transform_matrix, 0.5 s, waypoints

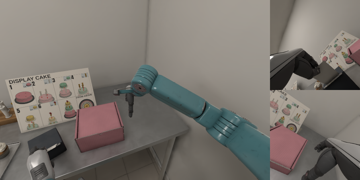R 556 -53 1061, -2 14 -99, 100 -1 -2, 92, tips 15 -6 124, 21 100 125, 4 100 125. L 417 277 999, 68 45 -58, -48 -32 -82, 0, tips 15 -41 123, 21 -52 125, 4 -53 125. Base. Head -9 35. Camera 135 -14 1443, 81 -13 -57, -15 -99 0
right matrix: 0.009 1.000 -0.024 0.556 0.990 -0.005 0.141 -0.053 0.141 -0.025 -0.990 1.061; gripper: 0.092; thumb: 0.015 -0.006 0.124; index: 0.021 0.100 0.125; middle: 0.004 0.100 0.125
left matrix: 0.548 -0.483 0.683 0.417 -0.836 -0.318 0.447 0.277 0.001 -0.816 -0.578 0.999; gripper: 0.000; thumb: 0.015 -0.041 0.123; index: 0.021 -0.052 0.125; middle: 0.004 -0.053 0.125
base: 0.000 0.000 0.000
head: -0.155 0.608

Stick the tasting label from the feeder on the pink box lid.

right matrix: 0.009 1.000 -0.024 0.556 0.990 -0.005 0.140 -0.052 0.140 -0.025 -0.990 1.061; thumb: 0.015 -0.007 0.125; index: 0.021 0.100 0.126; middle: 0.004 0.101 0.125
left matrix: 0.486 -0.499 0.718 0.460 -0.874 -0.277 0.399 0.232 0.000 -0.821 -0.571 1.073; thumb: 0.016 -0.050 0.120; index: 0.020 -0.044 0.122; middle: 0.005 -0.049 0.123
